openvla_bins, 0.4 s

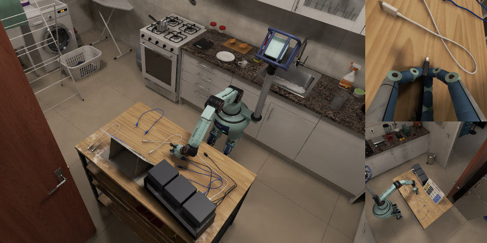R -67 225 1943, -48 13 87, 76 -43 48, 5, tips 0 -15 145, 8 4 145, -2 7 141. Base. Camera 1574, 6 -69 -72

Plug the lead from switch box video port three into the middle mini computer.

129 120 120 128 128 128 24 128 128 128 128 128 128 128 128 128 128 128 128
